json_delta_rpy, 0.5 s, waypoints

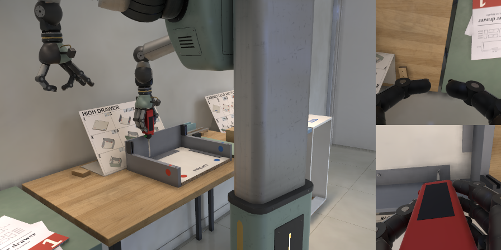R 610 -33 182, 0 0 -100, -23 97 0, 36, tips 0 -26 144, 23 26 147, 0 27 146, -23 13 145. L 432 360 400, 1 -1 -100, -27 96 -1, 16, tips 0 18 129, 23 -103 129, 0 -16 130, -23 -103 129. Base. Camera -609 611 521, 79 -56 -24, -59 -81 -4

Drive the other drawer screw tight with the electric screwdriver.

{"right": {"position": {"x": 0.9, "y": 0.4, "z": -9.1}, "rotation": {"roll": 0.5, "pitch": 0.2, "yaw": 0.0}, "grip": 0.17, "thumb": {"thumb_x": 0.0, "thumb_y": 26.1, "thumb_z": -10.6}, "index": {"index_x": 0.0, "index_y": -19.0, "index_z": -6.0}, "middle": {"middle_x": 0.0, "middle_y": -22.0, "middle_z": -7.1}, "ring": {"ring_x": 0.0, "ring_y": 2.8, "ring_z": 0.9}}, "left": {"position": {"x": 0.1, "y": -0.2, "z": 0.1}, "rotation": {"roll": 0.1, "pitch": 0.0, "yaw": 0.0}, "thumb": {"thumb_x": 0.0, "thumb_y": 0.6, "thumb_z": 0.0}, "index": {"index_x": 0.0, "index_y": 0.0, "index_z": 0.2}, "middle": {"middle_x": 0.0, "middle_y": -0.1, "middle_z": -0.1}, "ring": {"ring_x": 0.0, "ring_y": -0.5, "ring_z": -0.5}}}
